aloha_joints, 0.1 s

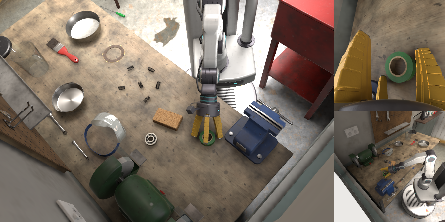R joints 7 8 123 -4 -150, 557 -58 37, 80 -10 -59, -39 -83 -40, 87. Torso joints 298. Camera 958 -56 1129, -43 -13 -89, -1 99 -14
[0.118, 0.134, 2.140, -0.074, -2.619, 0.86, 0.298]

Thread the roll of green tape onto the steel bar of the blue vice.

[0.116, 0.149, 2.151, -0.099, -2.618, 0.85, 0.298]
